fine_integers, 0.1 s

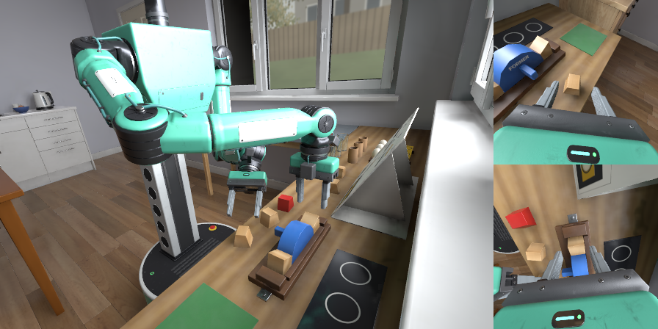R 655 -53 102, 0 -4 -100, 100 1 0, 54. L 499 -155 70, 35 -74 -58, -90 -43 0, 67. Base. Camera 867 -570 430, -59 72 -37, 79 61 -8
65510,-5332,10234,21945,22092,-457,5406,49930,-15519,7042,20496,-12952,10581,6659,0,0,0

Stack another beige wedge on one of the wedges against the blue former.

65517,-5367,10237,21943,22079,-470,5405,50310,-15892,6253,20499,-12954,10579,6659,-2,3,4
